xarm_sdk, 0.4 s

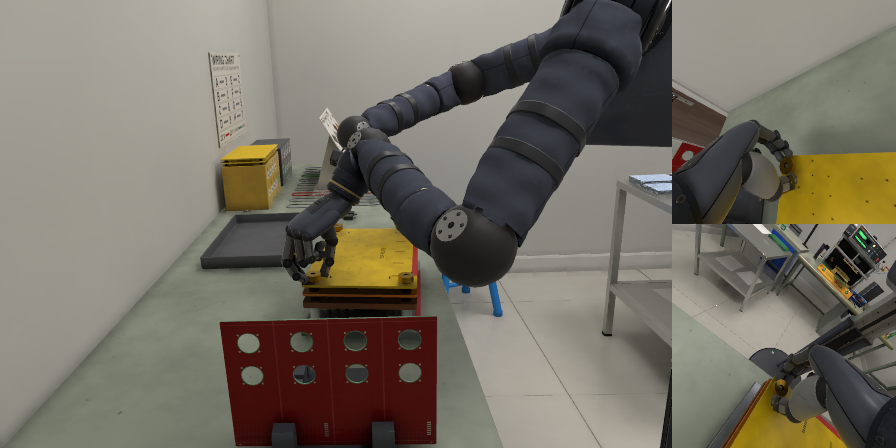R 442 -27 110, 0 0 -100, -86 -50 0, 20, tips 15 29 124, 24 64 125, 6 64 125, -10 40 66, -21 39 59. L 485 286 111, 0 -1 -100, -64 -76 0, 22, tips 15 -27 124, 23 -63 125, 6 -64 125, -10 -40 66, -22 -39 60. Base. Camera 17 994 448, 49 -82 -29, -87 -49 -5
right.set_servo_cartesian([441.7, -27.3, 109.9, 179.9, -0.1, -59.8])
right.set_gripper_position(178)
right.move_thumb(15.3, 29.0, 124.5)
right.move_index(24.2, 64.0, 125.4)
right.move_middle(6.0, 64.2, 125.1)
right.move_ring(-9.6, 40.3, 65.9)
right.move_little(-21.1, 38.6, 59.2)
left.set_servo_cartesian([485.0, 286.4, 110.5, 179.8, -0.4, -40.1])
left.set_gripper_position(195)
left.move_thumb(14.9, -26.7, 124.1)
left.move_index(23.5, -63.0, 125.4)
left.move_middle(5.9, -64.4, 125.1)
left.move_ring(-9.8, -40.3, 66.2)
left.move_little(-21.5, -38.7, 59.9)
base.move(0.0, 0.0, 0.0)

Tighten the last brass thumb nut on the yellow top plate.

right.set_servo_cartesian([441.7, -26.9, 109.6, 180.0, -0.3, -63.0])
right.set_gripper_position(15)
right.move_thumb(16.9, 50.1, 116.5)
right.move_index(22.3, 54.2, 121.8)
right.move_middle(6.0, 55.1, 120.4)
right.move_ring(-9.6, 40.3, 62.8)
right.move_little(-20.2, 39.0, 55.6)
left.set_servo_cartesian([484.4, 286.5, 109.6, 179.7, -0.1, -43.3])
left.set_gripper_position(9)
left.move_thumb(17.1, -52.3, 115.8)
left.move_index(22.3, -51.1, 121.1)
left.move_middle(5.9, -53.1, 119.9)
left.move_ring(-9.8, -40.2, 61.1)
left.move_little(-20.5, -40.1, 55.8)
